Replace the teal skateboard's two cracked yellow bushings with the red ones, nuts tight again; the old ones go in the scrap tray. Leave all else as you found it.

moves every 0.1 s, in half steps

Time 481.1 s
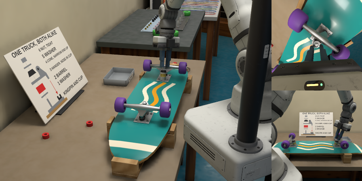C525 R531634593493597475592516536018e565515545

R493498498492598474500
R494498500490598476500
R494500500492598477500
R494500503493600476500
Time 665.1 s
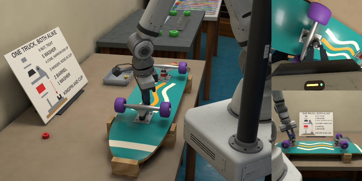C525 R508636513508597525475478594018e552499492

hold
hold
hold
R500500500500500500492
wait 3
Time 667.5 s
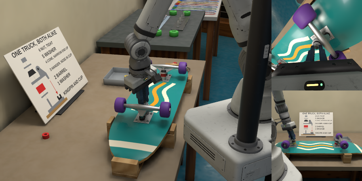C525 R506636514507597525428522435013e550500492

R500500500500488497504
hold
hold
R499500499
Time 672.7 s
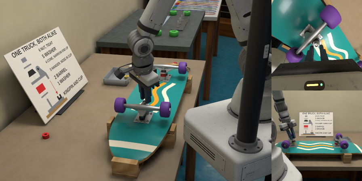C525 R508634514507597525444484581018e554498492

R501506496505574520500
R500514500503538509492
R500516503
R499510501
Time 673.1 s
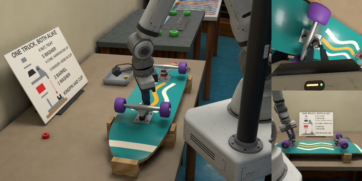C525 R508636513508597525476478594018e552499492

hold
hold
hold
R500500500500498500495
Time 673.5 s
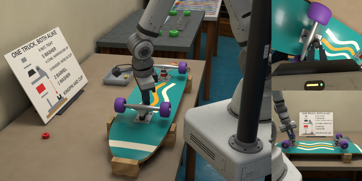C525 R508636513508597525475478594013e552499492

R499500501497472494500
R497500503495428483500
R496500504493396473500
R496500504493386470500
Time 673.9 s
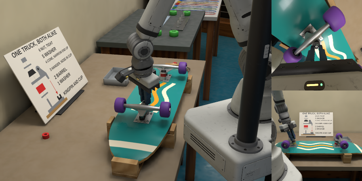C525 R508636514508597525429488570013e552500492

R494500503492384472500
R494500503492384472500
R494500500492384472500
R494500500492384472500
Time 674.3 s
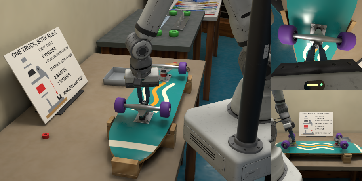C525 R507636514508597525400509497013e551500492

R494500500492384472500
R494500497492384472500
R497500497496412479500
R499500499499456490500
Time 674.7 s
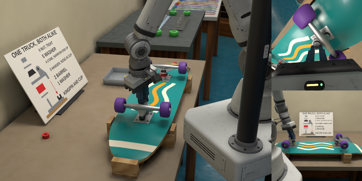C525 R506636514507596525428523435013e551500492

hold
hold
R500500500500500500510
R500500500500500500505
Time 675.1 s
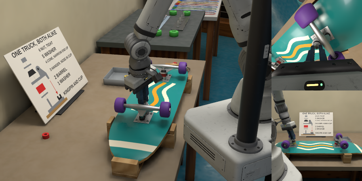C525 R506636514507596525429523433016e551500492

hold
hold
hold
R500494500500520506500
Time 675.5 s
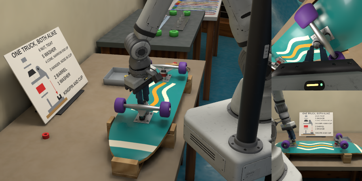C525 R506636514507596525429523433018e551500492

R500486500503552514500
R501484501505578520500
R504490501505592523500
R507498502507596524500
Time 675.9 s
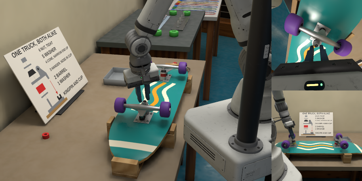C525 R506634514507597525402512483018e553499492

R506500500507598524500
R507500499508600526500
R506500497507600527500
R506500497507598527500
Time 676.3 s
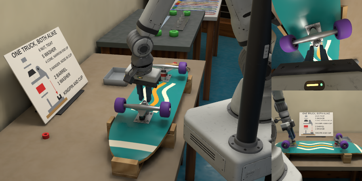C525 R507634514507597525409496542018e554499492

R504500496505598526500
R504500496507600524500
R504500496507600524500
R503506497504576518500
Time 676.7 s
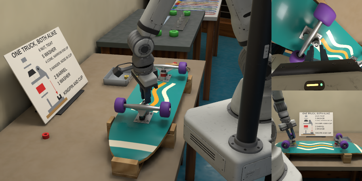C525 R508634513507597525467479592018e554498491

R500514500501538510492
R499516501
hold
hold
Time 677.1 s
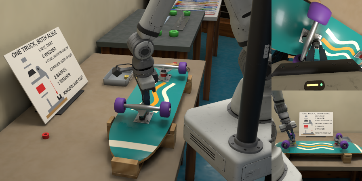C525 R508636513507597525476478594013e552499492

R500502500500498500496
R499500501499472493500
R497500503496428482496
R496500504493396473500
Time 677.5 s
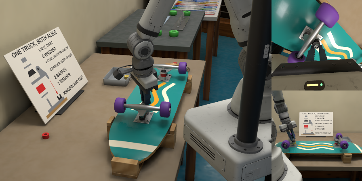C525 R508636514507597525446483583013e552499492

R496500504492384472500
R494500503492382472500
R494502503493384470500
R493502501493384470500
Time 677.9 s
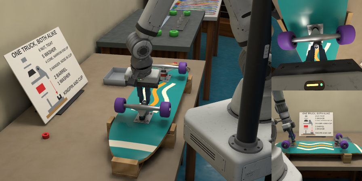C525 R507636514508597525402503518013e552500492

R494502500492384472500
R496502499492384472500
R494502497492384472500
R497502497495410477500
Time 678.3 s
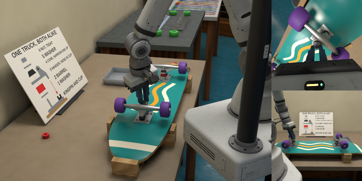C525 R506636514507597525421521442013e551500492

R499502499497454489510
R500502500500488497504
hold
hold
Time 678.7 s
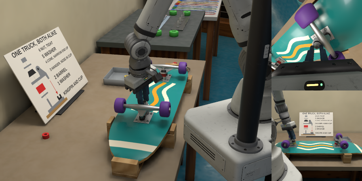C525 R506636514507597525429523434017e551500492

hold
R500492500500520506500
R500484500503550514500
R501484501505578520500
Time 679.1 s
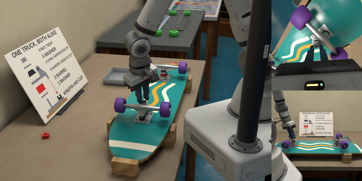C525 R506634514507597525415518451017e552499492

R504492501505592523500
R504498501507598524500
R506498500507598524500
R507498499507598524500
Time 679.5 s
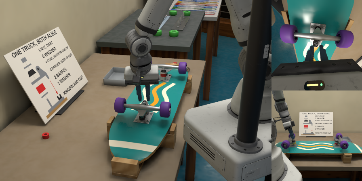C525 R507633514508597525402503517017e553499492

R507500499507598527500
R506500497507600527500
R506500494507600524500
R506500494507600524500
